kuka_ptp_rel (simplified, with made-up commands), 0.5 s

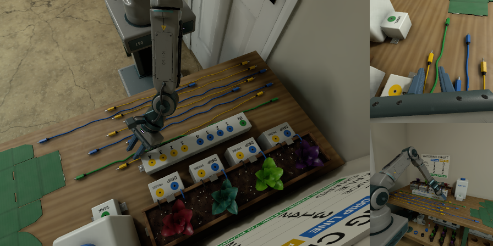R joints -2 51 -19 95 -62 30 -59, 639 -259 49, 20 -69 -70, -96 -27 -1, 28. Torso joints 457. Camera 891 -186 714, -37 18 -91, 43 90 0

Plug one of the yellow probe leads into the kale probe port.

PTP_REL {A1 4.32, A2 2.42, A3 0.86, A4 -4.47, A5 0.15, A6 -1.39, A7 -3.96}
GRIP(25.1)
